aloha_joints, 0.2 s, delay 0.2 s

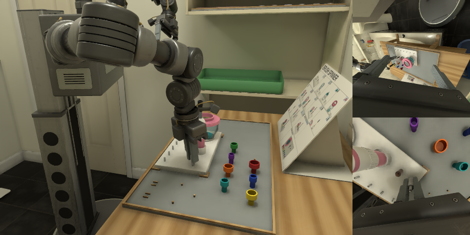R joints 104 59 -119 122 -65 -6 -64, 441 -365 56, 12 8 -99, 56 -83 0, 12. L joints 161 -17 146 140 71 35 157, 340 136 331, -6 -60 -80, 51 67 -53, 110. Torso joints 689. Base. Camera 420 -1072 440, -3 94 -35, 100 3 -2
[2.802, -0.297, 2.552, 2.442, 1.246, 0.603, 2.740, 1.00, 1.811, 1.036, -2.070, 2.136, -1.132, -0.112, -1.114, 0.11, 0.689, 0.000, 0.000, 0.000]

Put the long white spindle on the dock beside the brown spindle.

[2.801, -0.297, 2.552, 2.442, 1.246, 0.603, 2.741, 1.00, 1.794, 1.030, -2.073, 2.127, -1.123, -0.123, -1.118, 0.25, 0.689, 0.000, 0.000, 0.000]
